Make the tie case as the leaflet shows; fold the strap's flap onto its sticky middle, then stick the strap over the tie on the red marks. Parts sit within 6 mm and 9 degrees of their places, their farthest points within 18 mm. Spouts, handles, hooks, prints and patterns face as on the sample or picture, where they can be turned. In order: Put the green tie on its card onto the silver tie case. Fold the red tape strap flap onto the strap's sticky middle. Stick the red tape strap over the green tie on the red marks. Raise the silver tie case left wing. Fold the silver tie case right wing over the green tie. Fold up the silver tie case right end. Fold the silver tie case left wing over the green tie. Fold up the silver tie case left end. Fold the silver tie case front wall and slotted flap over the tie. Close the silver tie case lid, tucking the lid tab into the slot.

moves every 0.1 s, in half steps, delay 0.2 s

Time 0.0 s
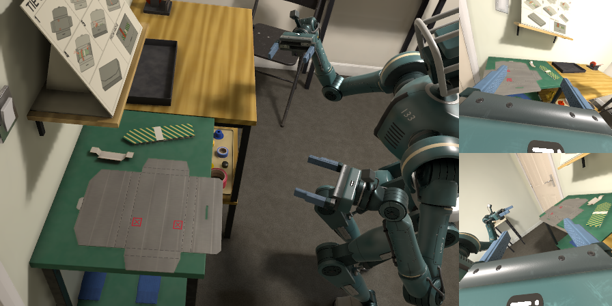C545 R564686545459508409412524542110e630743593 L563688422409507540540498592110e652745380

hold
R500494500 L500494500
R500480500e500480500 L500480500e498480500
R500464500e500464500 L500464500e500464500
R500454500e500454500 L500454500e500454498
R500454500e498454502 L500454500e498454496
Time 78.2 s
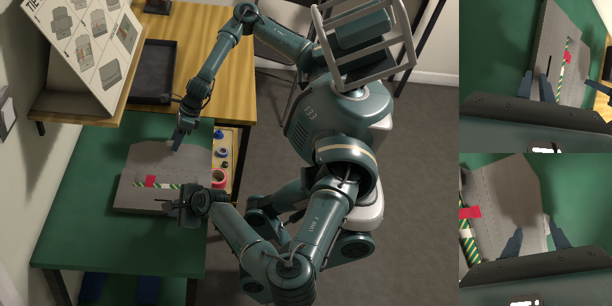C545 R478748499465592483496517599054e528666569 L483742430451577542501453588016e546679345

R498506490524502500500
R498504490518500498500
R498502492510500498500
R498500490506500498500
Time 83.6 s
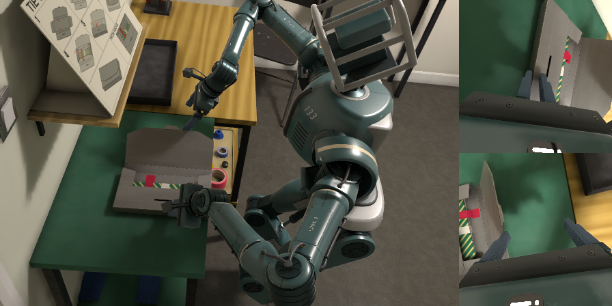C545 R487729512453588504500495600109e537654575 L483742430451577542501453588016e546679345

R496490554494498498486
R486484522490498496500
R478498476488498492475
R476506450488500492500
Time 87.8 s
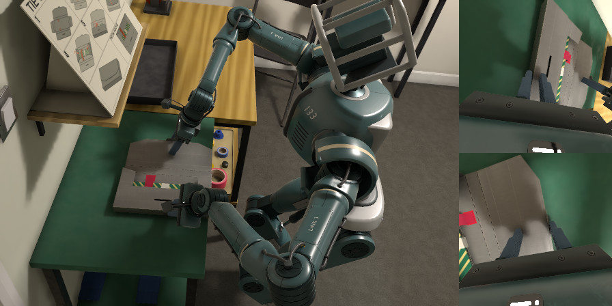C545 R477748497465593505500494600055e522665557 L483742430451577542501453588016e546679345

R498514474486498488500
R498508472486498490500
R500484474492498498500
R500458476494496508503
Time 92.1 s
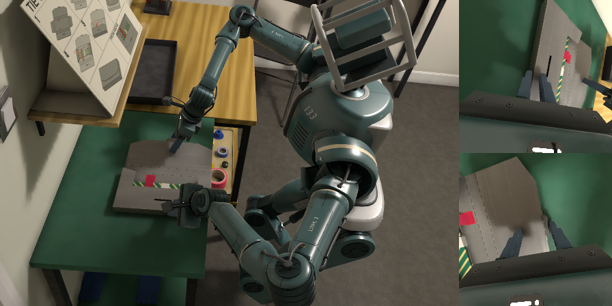C545 R477749498462593499500501600055e524666561 L483742430451577542501453588016e546679345

R498500488508500496500
R498500484506498492500
R498502480500498488500
R498506478492498486500e496502490
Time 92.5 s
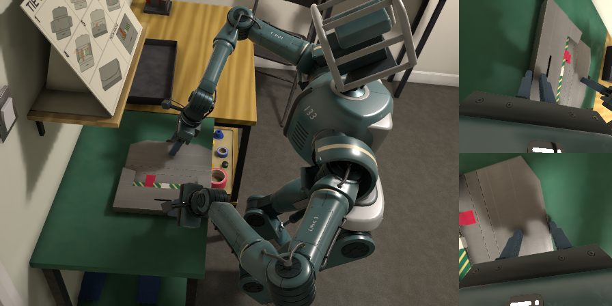C545 R477749497463593503500496600055e523665558 L483742430451577542501453588016e546679345

R498510478488498488500e498508498
R498510478488498490500
R500508482490498494500
hold
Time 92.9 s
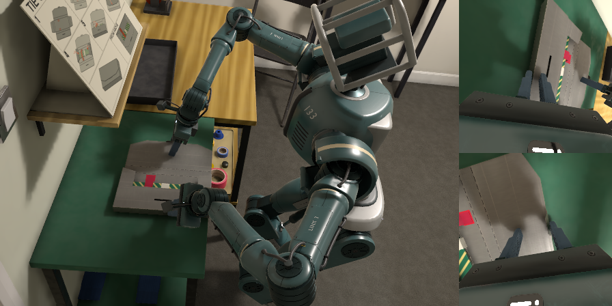C545 R477749495472596501499499600055e522666556 L483742430451577542501453588016e546679345

hold
hold
hold
R500474492498500506500
R500442492498500512500
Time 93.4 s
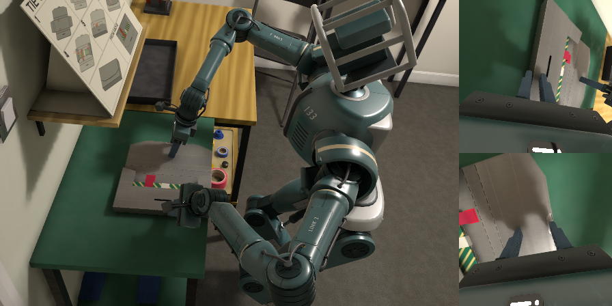C545 R477749494474596499499500600055e522666557 L483742430451576542501453588016e546679345

R498426500500500514500
R502432510502500514514
R508456530502500512500
R512482548502500510523e530478544
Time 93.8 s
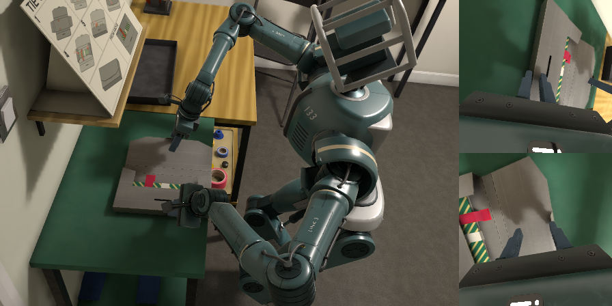C545 R478737494466594499499500600055e525659560 L483742430451576542501452588016e546679345

R516498562504500508500
R519502568504500506519
R521504570504500506500
R519504568504500506516
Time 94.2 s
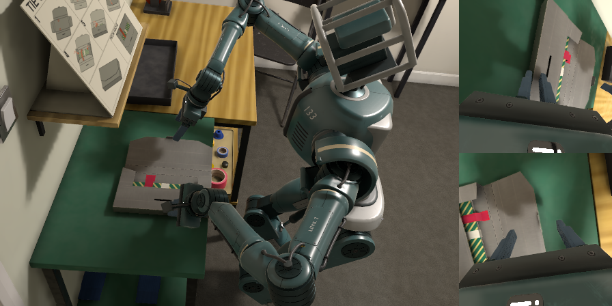C545 R480733503459591501499499600082e530656567 L483742430451576542501452588016e546679345

R516510562504498506500
R514520554504498504505e534508540
R510536534502500502500e514514520
R504548512e496522506
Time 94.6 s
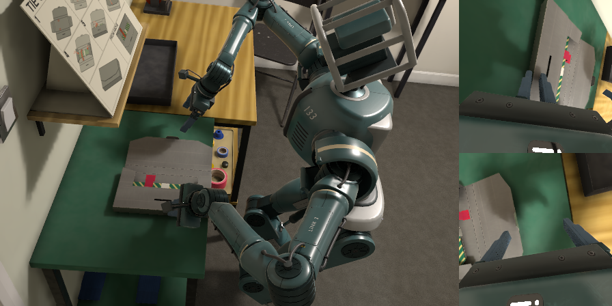C545 R486734518454589503498496600110e541658581 L483742430451576542501452588016e546679345

R500552500e486524496
R496542498
R496526498
hold
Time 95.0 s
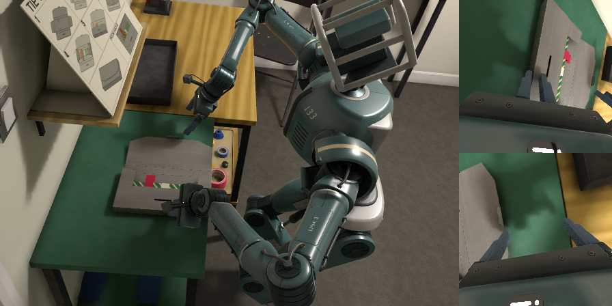C545 R487743521453588503498495600110e539662581 L483742430451576542501452588016e546678345

R498504498500500502500
hold
R498502500
hold
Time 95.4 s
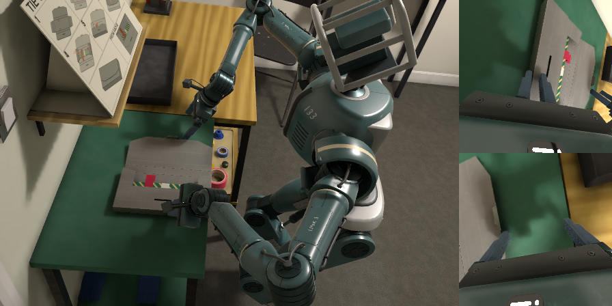C545 R487745521453588503498495600110e539663581 L483742430451576542501452588016e546678345

hold
hold
R498506492
R498504484 L502532496
R498484482
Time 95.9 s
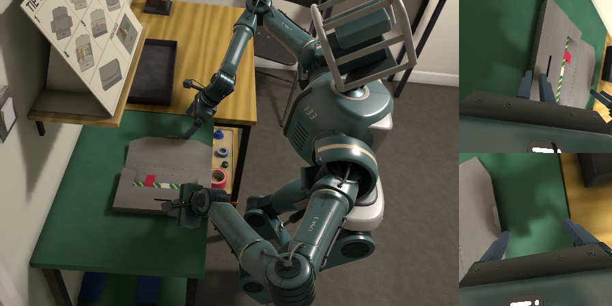C545 R487745521452588503498495600110e538663581 L483742430451576542501452588016e546678345

R498462482
R498450476e500466486
R500448472
R500450466
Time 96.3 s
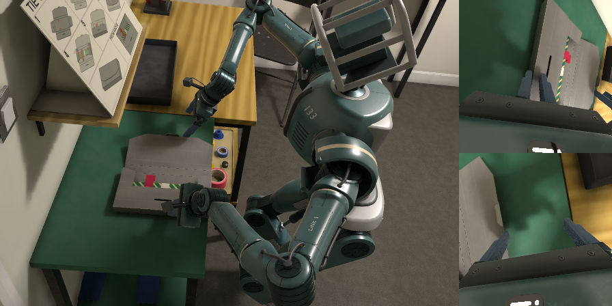C545 R487740518453588504499495600109e538661580 L483742430451577542501453588016e546678345

R500452460500498498500
R500454452
R502456444
R502464434
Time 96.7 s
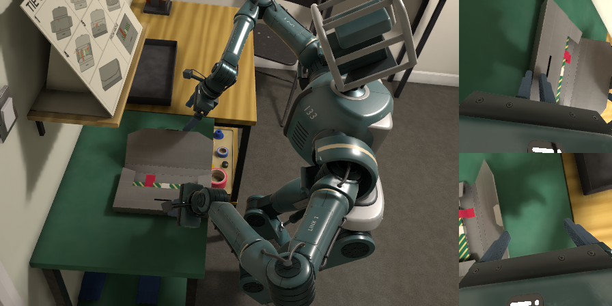C545 R487727511453588504499495600109e537653575 L483742430451577542501453588016e545678345

R501472424e472472440
R503482418e469476430
R501484414500498498492e469482428
R501496414492498498500e470498436
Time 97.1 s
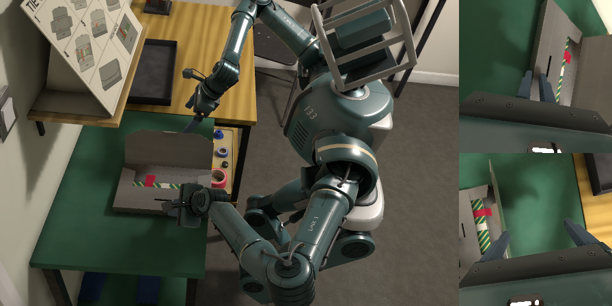C545 R487720496452588504499495600110e532648563 L483742430451577542501453588016e545679345

R499510414484498498485e472510450
R499526418476498498500
R499538424470500498494
R500550434464500498500
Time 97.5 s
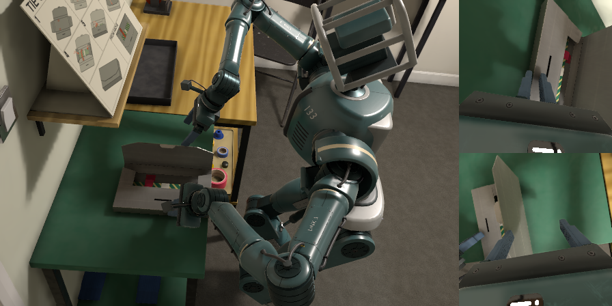C545 R488721478453588495498505600094e525649552 L483742430451577542501453588016e545678345

R498560446462498500500
R496566468462498500500
R496568488464500498500
R496560502466500498500e508570552
